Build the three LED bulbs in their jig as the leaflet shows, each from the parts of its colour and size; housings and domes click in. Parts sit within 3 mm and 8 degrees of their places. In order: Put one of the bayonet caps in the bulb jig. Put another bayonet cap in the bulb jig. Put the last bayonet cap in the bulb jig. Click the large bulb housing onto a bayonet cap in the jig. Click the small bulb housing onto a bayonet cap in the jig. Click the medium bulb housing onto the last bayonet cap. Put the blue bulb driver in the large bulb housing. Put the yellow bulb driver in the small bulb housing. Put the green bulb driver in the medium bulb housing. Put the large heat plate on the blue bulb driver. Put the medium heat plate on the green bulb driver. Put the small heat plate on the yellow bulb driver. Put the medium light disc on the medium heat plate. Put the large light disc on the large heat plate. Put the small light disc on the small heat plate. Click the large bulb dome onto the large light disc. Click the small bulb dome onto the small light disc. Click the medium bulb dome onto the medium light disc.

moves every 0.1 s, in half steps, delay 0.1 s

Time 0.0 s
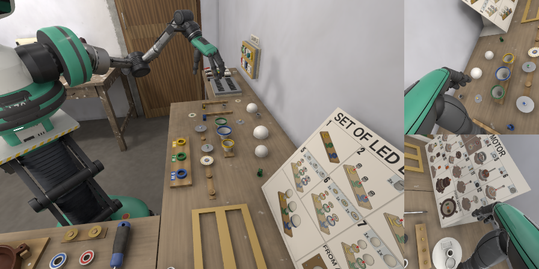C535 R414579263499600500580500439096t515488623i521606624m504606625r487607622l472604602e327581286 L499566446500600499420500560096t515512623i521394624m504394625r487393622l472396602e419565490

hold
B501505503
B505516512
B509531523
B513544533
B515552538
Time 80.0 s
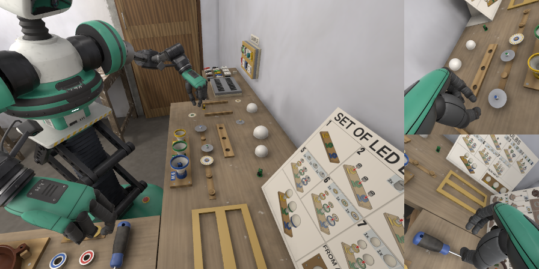C535 R443586300501600500600499499032t515523624i524571625m506570625r490540566l478539559e351585308 L488595442501600498416502555002t515466625i516440626m507456575r490460566l479461560e425569525

L516524605504462502500
L514528603503462500500
L516534602503462500500
L513538594501462502500
L510538578501462502500
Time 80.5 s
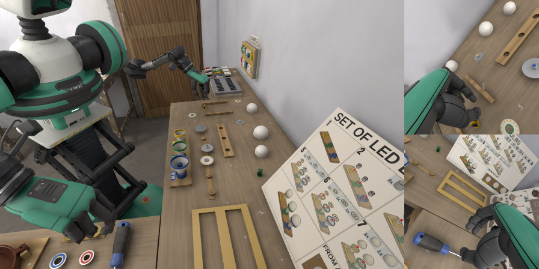C535 R443586300501600500600499499032t515523624i524571625m506570625r490540566l478539559e351585308 L493601469500600499403501523002t515466625i516440626m507456575r490460566l479461560e405580523

L507536558503464500500e472510494
L505530539503472500500
L503522520501480502500
L502512509500490500500
hold
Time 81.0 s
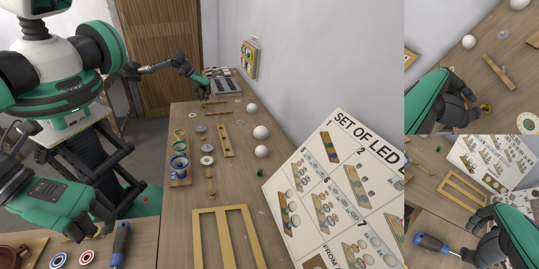C535 R443586300501600500600499499032t515523624i524571625m506570625r490540566l478539559e351585308 L494609480500600499400500498002t515466625i516440626m507456575r490460566l479461560e399583522

hold
hold
L499508498500502500500t501503500i500497500
L499520498500506500500t500508500i499492500
L499530498500508500500
L499532498500508500500t500505500
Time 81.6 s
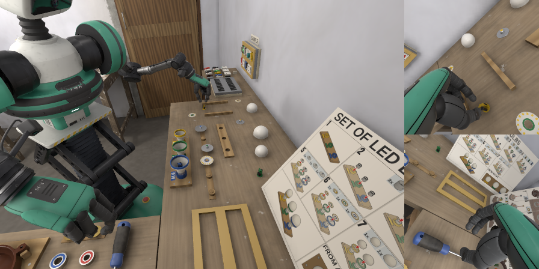C535 R443586300501600500600499499032t515523624i524571625m506570625r490540566l478539559e351585308 L494611480500600499400500500006t515469625i515438626m507456575r490460566l479461560e398584521

L499528498
L499518498500502500500
L500508500i500500499
hold
hold
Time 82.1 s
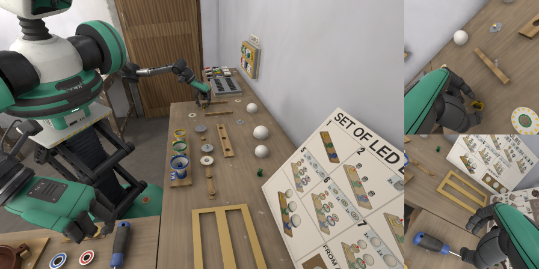C535 R443586300501600500600499499032t515523624i524571625m506570625r490540566l478539559e351585308 L494617480500600499400500504014t515473625i515433626m507456575r490460566l479461560e396584521

hold
Lt500496500i500502500
Lt500494500i500504501
hold
Lt500495500i501505500
Lt500495500i501507500
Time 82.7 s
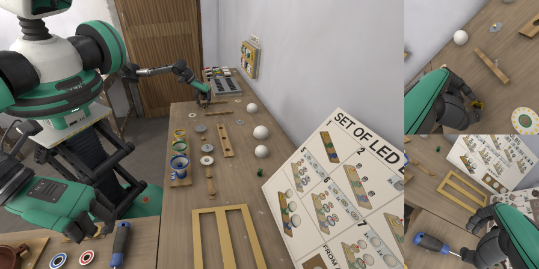C535 R443586300501600500600499499032t515523624i524571625m506570625r490540566l478539559e351585308 L494617480500600499400500504007t515469625i515436626m507456575r490460566l479461560e396584521

Lt500495500i501507500
Lt500495500i501506500
Lt500496498i500505498m500500499
Lt501492497i501508497m500500497r500500498l500500498
Lt501491496i501509496r500500497
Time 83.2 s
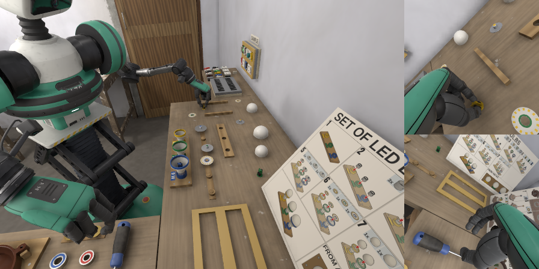C535 R443586300501600500600499499032t515523624i524571625m506570625r490540566l478539559e351585308 L494617480500600499400500504001t515465625i516441627m507456575r490460566l479461560e396584521

L500498500t501490497i502510497m500500497r500500497l501500497
L500488500m500500497r500500497
L500474497500502500500m500500497r500500497l501500498
L504456492500512500500t501492498i501508497m500500497r500500497l500500498
L508444481500524500500t501494499i500505498m500500497r500500497l500500498
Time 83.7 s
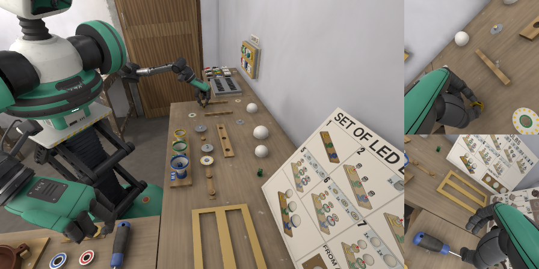C535 R443586300501600500600499499032t515523624i524571625m506570625r490540566l478539559e351585308 L494616480500600499400500504000t515464624i516442626m507456570r490460562l479460556e396584521

L520438457500530500500t501495499m500500497r500499498l500499498
L528438432498530501500t502494499m500500499l500499499e580466518
L530444415498528501500r500499500
L527454405498528501500
L520464398499530498500
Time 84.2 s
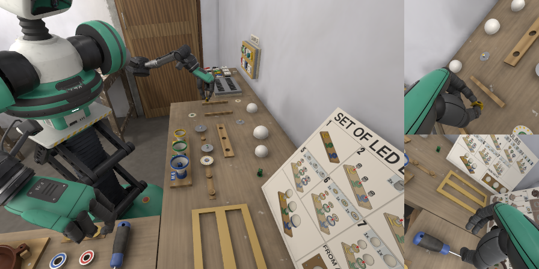C535 R443586300500600500600500499032t515523624i524571625m506570625r490540566l478539559e351586308 L499600467499600499404500528001t515465625i516442626m507456567r490459559l479459554e413577525

L510470396499530498500t501492497i501507498
L494478395497530500500t501491497i501508498m500500499r499499499
L480482396497530500500t501491497l500500499e569410497
L466488405497528500500t501491497i502510497m500500498r500499498l500499498e555416495
L459494418497524500500m500500497r500499498e541478481
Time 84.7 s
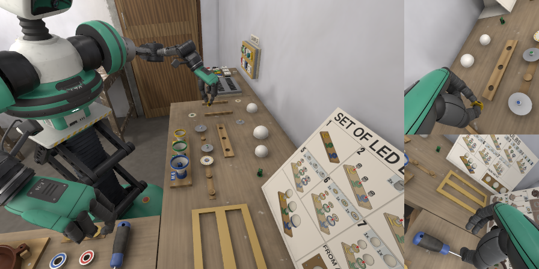C535 R443586300500600500600500499032t515523624i524571625m506570625r490540566l478539559e351586308 L501593443499600500414499550000t515464624i516442626m507456566r490459559l479459554e435558525

L448498421497526500500
L436500415496528501500t501492498i501509497
L427504420497530500500t501495499i500506498m500500501
L422508424497530500500i500505498m500500502r500500502l500501501
L428512434498530501500m500500503r500501502l501501502
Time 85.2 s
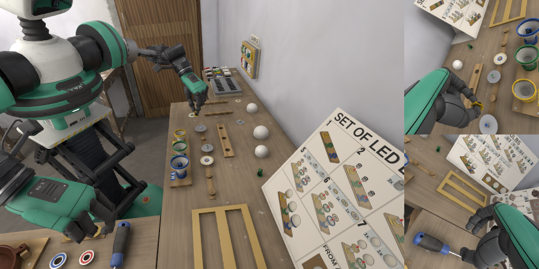C535 R443586300500600500600500499032t515523624i524571625m506570625r490540566l478539559e351586308 L485592419500600499430500572001t515465624i516442626m507456564r490458557l478458552e444564516

L441514444498530501500m500500503r500501503
L458514459500526500500
L475512471500520500500
L486510483498512501500
hold
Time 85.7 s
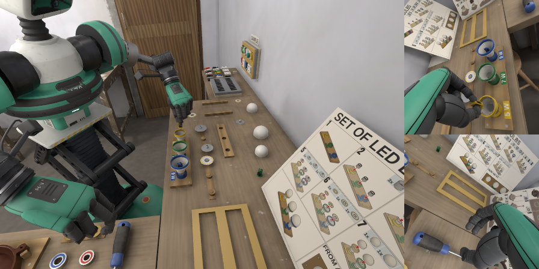C535 R443586300500600500600500499032t515523624i524571625m506570625r490540566l478539559e351586308 L472596406500600500449500586001t515465625i516442626m507456567r490459560l479459554e447573508

hold
hold
L501508502502500499500
L498518501503500498500
L498528501506500498500
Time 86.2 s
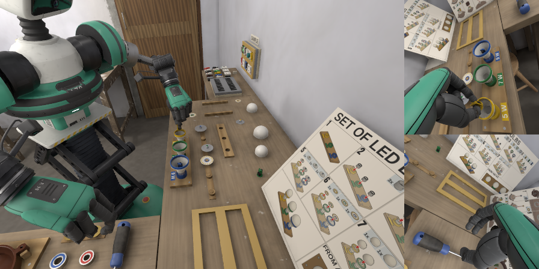C535 R443586300501600500600499499032t515523624i524571625m506570625r490540566l478539559e351586308 L471597405500600499451500587001t515465625i516442626m507456567r490459560l479459554e447574507

L500530500506500498500
L500526500
L500516500
L500506500
hold
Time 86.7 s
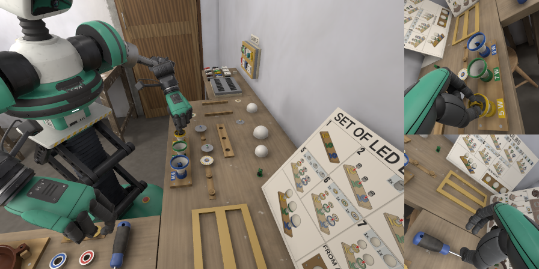C535 R443586300501600500600499499032t515523624i524571625m506570625r490540566l478539559e351586308 L471603405501600502451498587001t515465625i516442626m507456567r490459560l479459554e446576507

hold
Lt501497499i501503499
L500500500t499500500i500501500
Lt500501500i500499500
Lt500502500i499498500
Lt501502500i500498500
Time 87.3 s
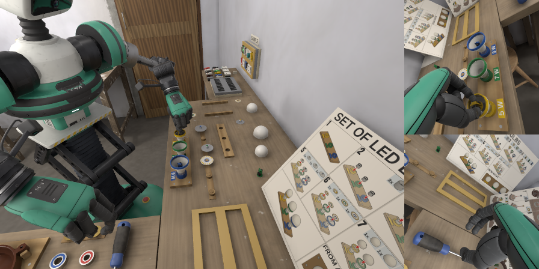C535 R443586300501600500600499499032t515523624i524571625m506570625r490540566l478539559e351586308 L471604405501600502451498587003t514466625i516440626m507456567r490459560l479459554e446576507

Lt500502500i499498500
Li500498500m500500501r500500501l500500501
Li500499500m500500502r500501503l500501502
Lr500501504
Lm499500502r500501504l500500502
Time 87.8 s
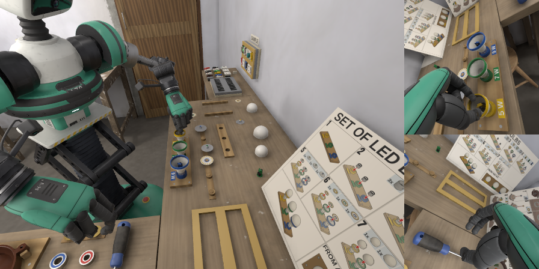C535 R443586300501600500600499499032t515523624i524571625m506570625r490540566l478539559e351586308 L471604405501600502451498587006t515468625i515438626m507456568r490459561l479460555e446576507

Lm499500502r500500502l500500502
Lr500500502
Lm500500502l500500502
L498494501t500496499i500504499m500501503l500501502
L500486500t501492498i501508498m500501501r500500498l501500500
L509478495498492501500t500497499i500503499m500500502r499500500l501500501
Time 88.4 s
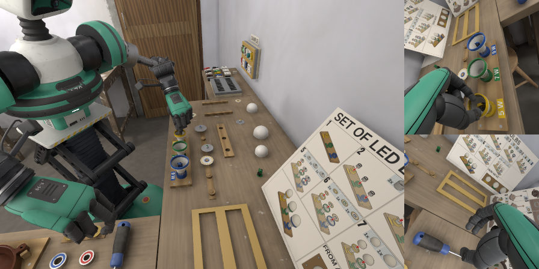C535 R443586300501600500600499499032t515523624i524571625m506570625r490540566l478539559e351586308 L471603405501600502451498587005t515468625i516439626m506456572r490460566l478461559e446575507

L523474487494478502500t501495499i501504499m500500499r500500499l500500499
L542476475490466503500t501495499i501505499m500500497r500500497l500500497
L557482466490462503500r500500497l501500497
L566490461490462503500t499505501i499495501m500500502r500500502l500500502
L569494459488462501500r500500502l500500502
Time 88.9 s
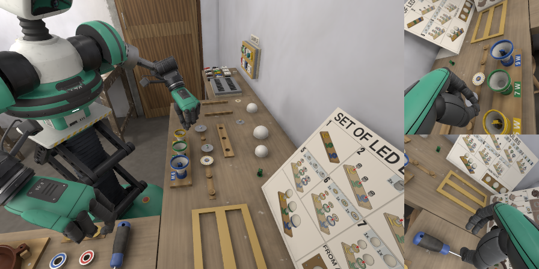C535 R443586300501600500600499499032t515523624i524571625m506570625r490540566l478539559e351586308 L481597399498600495432502573000t516460623i517447624m506456570r490460562l479461556e449579500

L571498457488462501500m500500502r500500502
L568500457490462503500m500500501r500500501l500500501
L568502457490462503500
L569504459488462501500
L569508459488462501500
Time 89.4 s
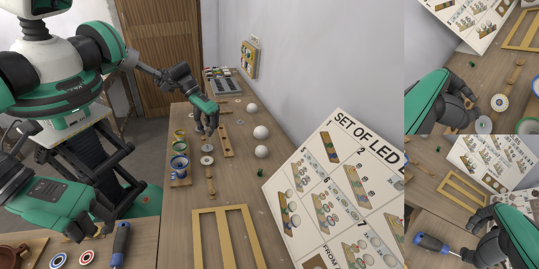C535 R443586300500600500600499499032t515523624i524571625m506570625r490540566l478539559e351586308 L499597387498599485411505546002t515465624i516441625m506456574r490460566l478461559e454584483

L569508459488462501500
L568510457490462500500
L568512457490462500500
L568514457488462501500
L568516460488462501500
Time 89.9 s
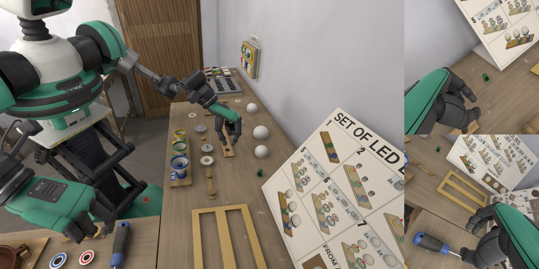C535 R443586300500600500600500499032t515523624i524571625m506570625r490540566l478539559e351586308 L517599376502597475401505513002t515466624i516441625m506456574r490460566l478461559e456586465

L568518460488462501500e507480434
L568522460488462501500
L560524463490462500500
L547528469490462500500
L534524479490466500500
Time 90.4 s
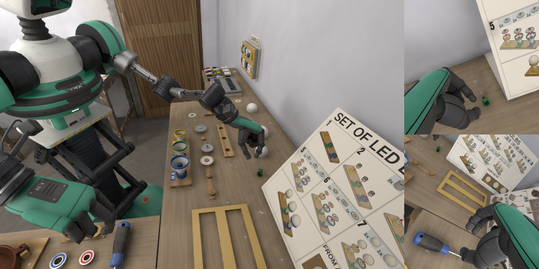C535 R443586300500600500600499499032t515523624i524571625m506570625r490540566l478539559e351585308 L534605365509594468402502479002t515466624i516441625m506456574r490460566l478461559e458580446

L523520487493474501500
L513514495494482499500
hold
hold
hold
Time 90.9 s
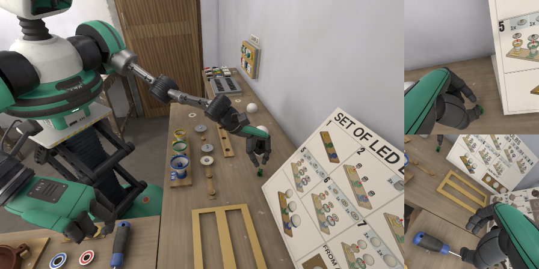C535 R443586300501600500600499499032t515523624i524571625m506570625r490540566l478539559e351585308 L539608362514592465407500462002t515466624i516441625m506456574r490460566l478461559e457577438

L503510500t500507500i499493500
L503520500t500508500i499492500
L503528500
L503532500
L500528500
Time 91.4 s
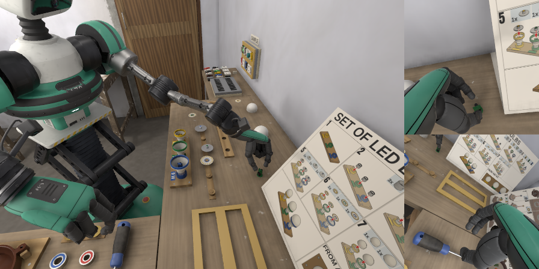C535 R443586300501600500600499499032t515523624i524571625m506570625r490540566l478539559e351585308 L540613362514593465407500462013t515473624i515434625m506456574r490460566l478461559e456578437

L499518498
hold
hold
L498498501
hold
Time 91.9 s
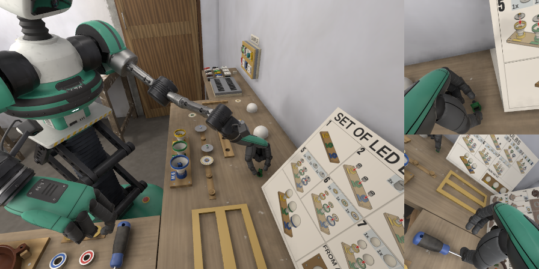C535 R443586300501600500600499499032t515523624i524571625m506570625r490540566l478539559e351585308 L540616362514592465407500462013t515473624i515433625m506456574r490460566l478461559e455578437

hold
Lt500498500i500501500
Lt500496500i500503500
hold
Lt500496500i500504500
Lt500497500i500504500
L500500500t500497500i500504500
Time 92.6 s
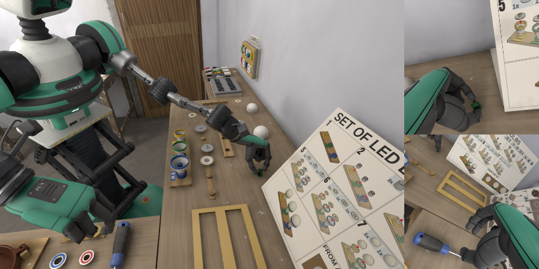C535 R443586300501600500600499499032t515523624i524571625m506570625r490540566l478539559e351585308 L539616362514592465407500462008t515469624i515436625m506456574r490460566l478461559e455579437

Lt500497500i500504500
Lt500497500i500504500
Lt500497500i500504500
Lt500499500i500501500
Lt501495498i501505498m500500499r500500499l501500499
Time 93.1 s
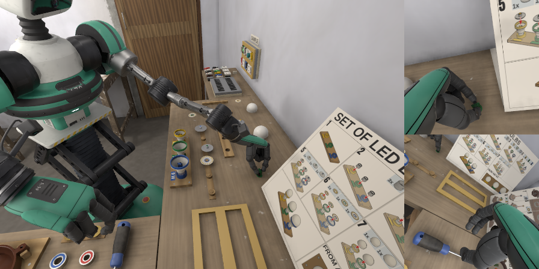C535 R443586300501600500600499499032t515523624i524571625m506570625r490540566l478539559e351585308 L540616362514592465407500462002t515466624i516441626m506456574r490460566l478461559e455579437

Lt501492497i501508497m500500497r500500497l501500497
L500498500
L500486500t501492498m500500497r500500497l501500497
L498472501500502500500m500500497r500500497l501499498
L494452505500516500500m500500497l501499498
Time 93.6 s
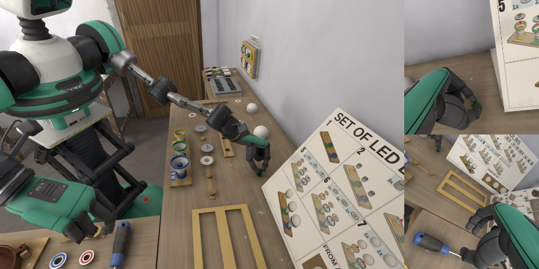C535 R443586300500600500600500499032t515523624i524571625m506570625r490540566l478539559e351585308 L540615362514592465407500462001t515465624i516442625m506456571r490460563l479461556e456578437

L483438508500530500500m500500497r500500497l500500498
L460428516500536500500e512514561
L433426525498538501500m500500497r500499497l500500498
L412438531498538501500
L402450534500538500500
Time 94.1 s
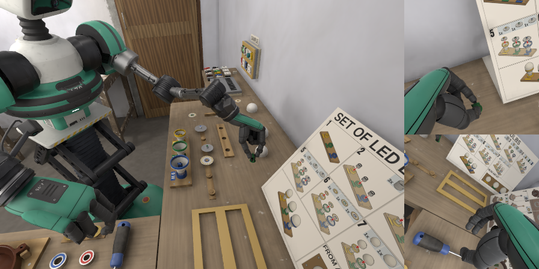C535 R443586300500600500600500499032t515523624i524571625m506570625r490540566l478539559e351586308 L531600365506592462401500485001t515465624i516442625m506456567r490460559l479460553e458581449

L396466536501538502500m500500497r499499499l500499499
L393476535500540503500e484522574
L391484537500540503500
L391492537500540503500m500499499r500499499l500499499
L391500537501538502500
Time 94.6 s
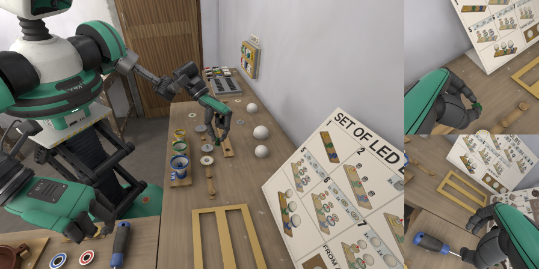C535 R443586300501600500600499499032t515523624i524571625m506570625r490540566l478539559e351586308 L503591374494592462402501520001t515465624i516442625m507456563r490459557l478459552e454588468

L393504535501538502500
L407510530500538503500
L427514524500538503500
L450516517500532503500
L467514510500524503500
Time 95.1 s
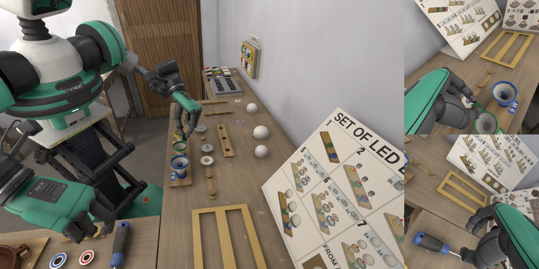C535 R443586300501600500600499499032t515523624i524571625m506570625r490540566l478539559e351586308 L478592383481592467414501551001t515465624i516442625m507455563r490458556l478458551e446592484

L484508505
L496502501500504500500
L500500500
L500500500
hold
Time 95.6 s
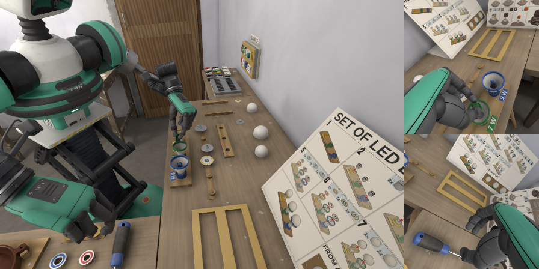C535 R443586300501600500600499499032t515523624i524571625m506570625r490540566l478539559e351586308 L474594384477592469420501560001t515465624i516442625m507455563r490458556l478458551e445591487

L500506500
L503514500499500498500
L503526500499500496500
L500532500499500496500
L500532500
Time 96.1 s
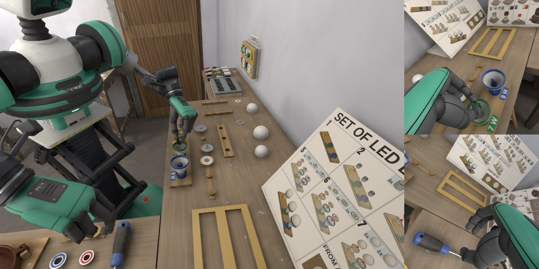C535 R443586300501600500600499499032t515523624i524571625m506570625r490540566l478539559e351586308 L474598384479593469420502560001t515465624i516442625m507455563r490458556l478458551e443592488

L500530500
L500522500
L498514501
L500506500
hold
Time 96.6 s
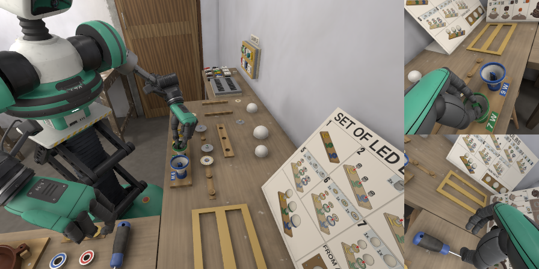C535 R443586300501600500600499499032t515523624i524571625m506570625r490540566l478539559e351586308 L474604384479593468420503560001t515465624i516442625m507455563r490458556l478458551e440594490

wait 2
Lt500496499i500504499
Lt500501500i500501500
Li500499500
Lt500501500i500499500
hold
